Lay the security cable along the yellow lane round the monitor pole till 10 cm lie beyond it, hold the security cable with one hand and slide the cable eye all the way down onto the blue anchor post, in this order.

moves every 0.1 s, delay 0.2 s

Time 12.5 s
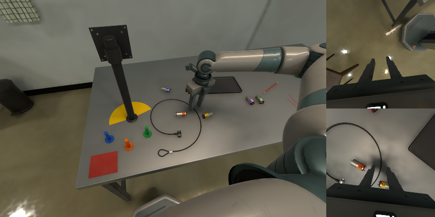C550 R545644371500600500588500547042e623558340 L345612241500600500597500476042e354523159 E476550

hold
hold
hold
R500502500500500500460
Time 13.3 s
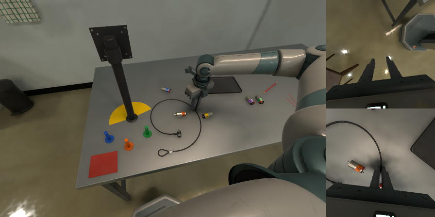C550 R545646371500600500588500547004e622559341 L345612241500600500597500476042e354523159 E476550

hold
hold
hold
R500499500501500500493
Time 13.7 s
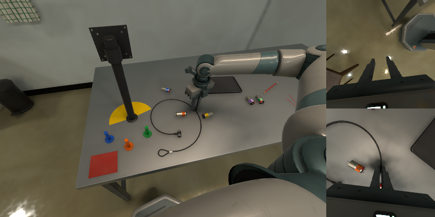C550 R545646371500600500588500547007e622559341 L345612241500600500597500476042e354523159 E476550

hold
hold
hold
hold
R498493499500499501500
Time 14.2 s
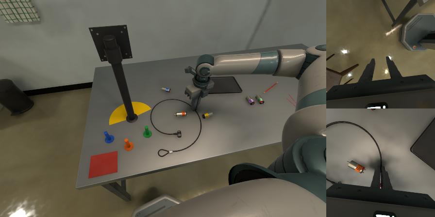C550 R545646371500600500588499547004e622559341 L345612241500600500597500476042e354523159 E476550

R494481500500498501500
R489466500501495501500
R485454499501492501500
R480446498502488501500
R476443498502484502500
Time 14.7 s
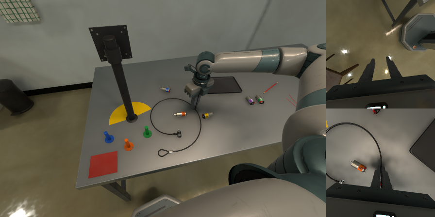C550 R543642371499600501587500549004e622558341 L345612241500600500597500476042e354523159 E476550

R472443499503481502500e483478512
R468445501502480502500e478476515
R464448506502479502500
R460453511502479502500
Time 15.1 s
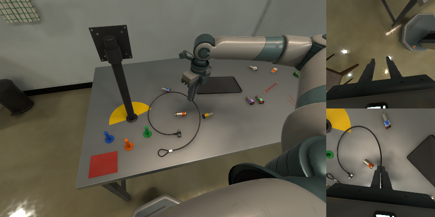C550 R536624371497600503579500562004e619552344 L345612241500600500597500476042e354523159 E476550

R457458518502480502500
R455465524501482502500
R454472532501484501500
R455479537501486501500
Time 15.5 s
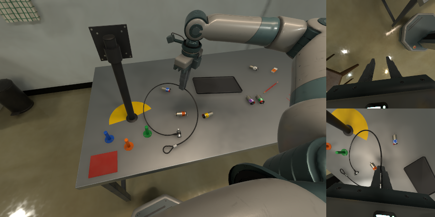C550 R525610374495600504564500577004e609545350 L345612241500600500597500476042e355522159 E476550

R456485542501488501500e449491520
R458489545501490501500
R461492548501492501500
R464494551502495501500
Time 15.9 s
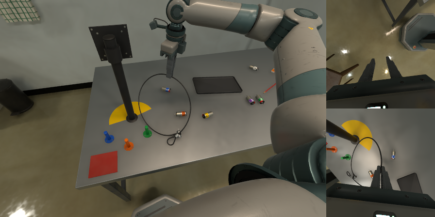C550 R509600386493600503548501588004e594542357 L345612241500600500597500476042e355522159 E476550

R468496554502497502500
R472498557
R479498559503502503500e455500507
R486498561503505504500e458499505
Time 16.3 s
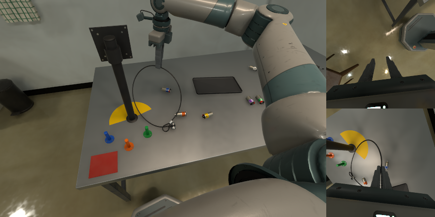C550 R497599402492600502541501591004e578541362 L345613241500600500597500476042e355523159 E476550

R495497563504509505500
R504496564505512505500
R512496560505517505500
R517497554505521505500
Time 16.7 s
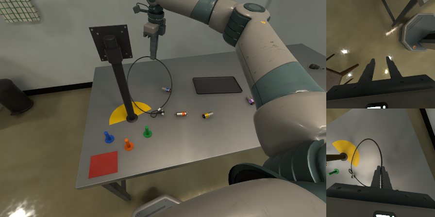C550 R491598422489599504544502590004e564541364 L345612241500600500597500476042e355522159 E476550

R519498545505524505500
R518499535505525504500
R517501525504526503500
R514502516502526502500
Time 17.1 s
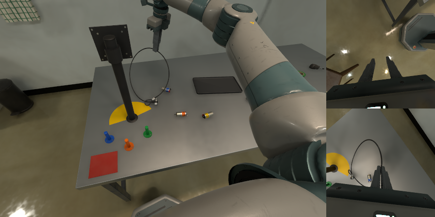C550 R495597439485598511561501579004e557541365 L345612241500600500597500476042e355522159 E476550

R510503509501521501500
hold
hold
R502499500501502500500
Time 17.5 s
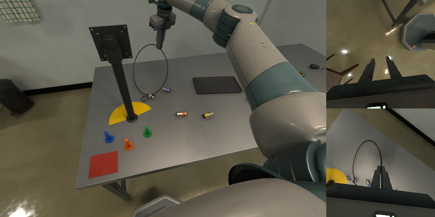C550 R499598446486597518580501559004e557542365 L345612241500600500597500476042e355522159 E476550

hold
hold
hold
hold
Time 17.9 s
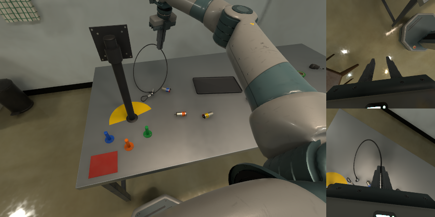C550 R500598447487597519583500555004e558542365 L345612241500600500597500476042e355522159 E476550

R501499499500501500500e497497499 L502499502500501500500
R502499499501507501500 L507499513500504500500
R502498499502515502500 L513499526500509500500
R503498500503521502500 L520500539500513500500
R503498500503523502500 L523500547500517500500
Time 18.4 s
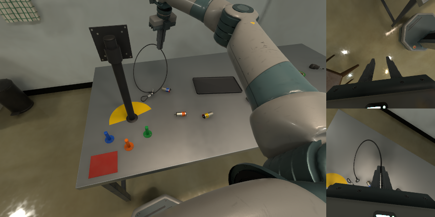C550 R500598447488597520585500552004e558541365 L346612243500600500597500474042e354523159 E476550

R503498500503523502500 L526500553500519500500
R503498500503523501500 L527500556500520500500
R502499499503524501500 L528501558500521500500
R502500499502524501500 L529501559500521501500e481588583
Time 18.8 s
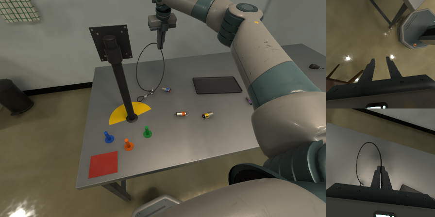C550 R500598447492596526596500529004e561541365 L354612258501600500590500456042e345539171 E476550

R502501498502524501500 L529502561500522501500e488564587
R502502498501524500500 L530501562500523501500e492536584
R503504497501524500500 L530501562500523501500e495516580
R502506496500524500500e482499500 L530501561501523501500e498502574
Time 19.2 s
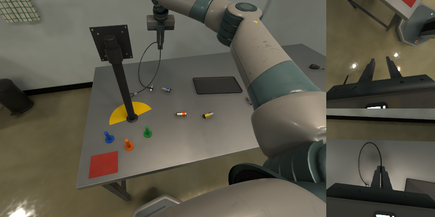C550 R501598447499596529600501503004e560540365 L363614277501600500577500436042e339567195 E476550

R501510493499523500500 L529502561501524500500e500492569
R499513490497523501500 L530503561501524500500e503486568
R497522485494522502500 L529503560500524500500e506487566
R495529480491521503500 L529504560501524500500e511493566
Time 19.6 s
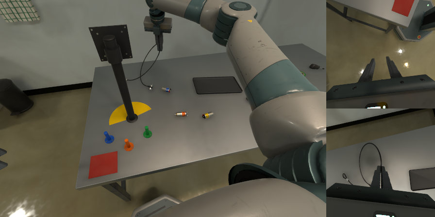C550 R501600445507596528597500477004e556540364 L373614296500600500558500418042e338570220 E476550

R493535472489518504500 L529504560501525500500e514490565
R491538466488516506500 L529506560501526500500e517493563
R489539460488514507500 L529506560501526500500
R489538458488514507500 L529506560501526500500
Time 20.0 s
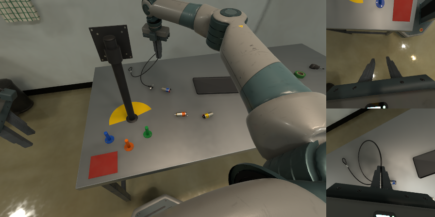C550 R499610439508598517589500455004e552544365 L382616316500600499533499406042e341567241 E476550

R488537456489512506500 L529507561501526500500
R487536455491510506500 L529508560501527500500
R486535454493507505500 L529509560501527500500
R486533454494504505500e511521500 L528509560501528500500
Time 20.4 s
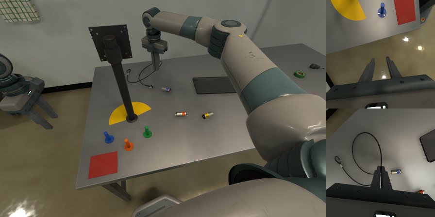C550 R494623426503600504581500442004e555551365 L391618335500600499504499400042e348566261 E476550

R484532454494498504500e509519498 L528510560502528500500
R483531455496491503500 L528511559502529500500
R483529459498484501500 L528513559502529500500
R484524465500479500500 L528514559501530500500
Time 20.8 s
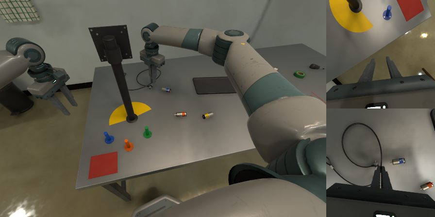C550 R489634411498600498579501439004e560558364 L401622355501600499473499404042e360566278 E476550

R486519473501477499500 L527515558501530500500
R488515478502476499500 L526516556501530501500
R490511484502476499500 L525516553502529500500
R492508487503477499500 L522515546502526500500
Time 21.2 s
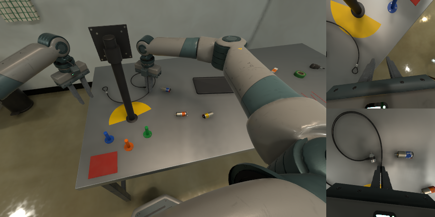C550 R483642401498600497591500458004e561563364 L410626374500600498443499418042e376566294 E476550

R494505491502483500500 L515511531502518500500
hold
hold
L500500500501501500500
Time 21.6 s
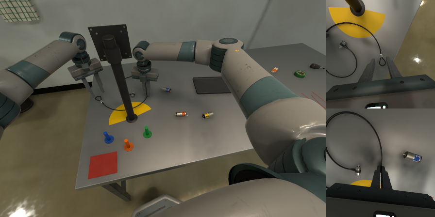C550 R481645397499600500598500480004e559564364 L417631388500600499423499436042e393565305 E476550

hold
hold
hold
L500513494500497500500
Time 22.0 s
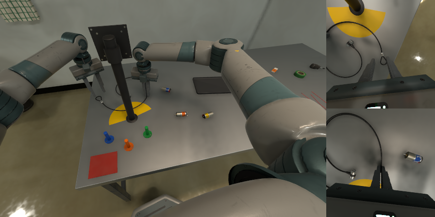C550 R480645397499600500598501482004e559565364 L417631389500600500422500438042e394566306 E476550

L500527490501494500500e495515495
L499536489
L499534492501496500500
L499526495
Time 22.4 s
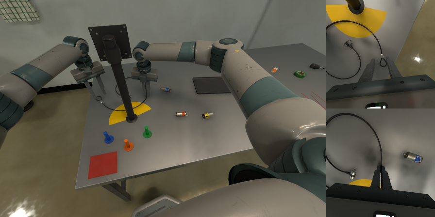C550 R480645397499600500598501482004e559565364 L417634388500600500423500436042e393568306 E476550

L500519497
L500511498
hold
hold
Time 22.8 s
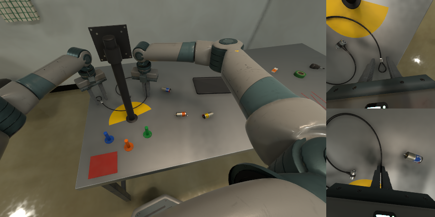C550 R480645397499600500598501482004e559565364 L417645386500600500426500433042e392573304 E476550

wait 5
L499499498
hold
hold
hold
hold
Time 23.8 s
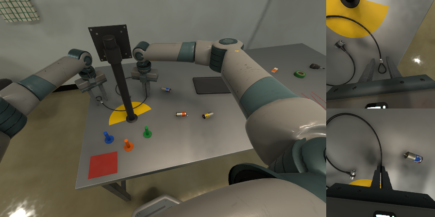C550 R480645397499600500598501482004e559565364 L417646386500600500426500433042e392574304 E476550

L500499499500500500460
L500499499500500500460
L500499499500500500462
hold
hold
